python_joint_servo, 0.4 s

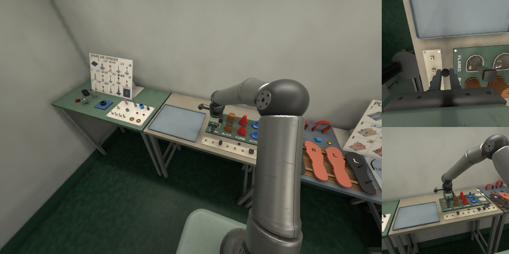R joints -11 41 18 92 -15 50 -56, 559 227 80, -1 0 -100, 100 1 -1, 19. Torso joints 539. Base. Camera 7 176 706, 63 22 -75, 33 -94 0
arm.servo_j([-0.192, 0.721, 0.315, 1.599, -0.268, 0.870, -0.976])
arm.gripper.move(0.019)
torso.move(0.539)
base.move(0.000, 0.000, 0.000)

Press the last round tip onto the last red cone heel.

arm.servo_j([-0.062, 0.801, 0.314, 1.370, -0.261, 1.018, -1.151])
arm.gripper.move(0.000)
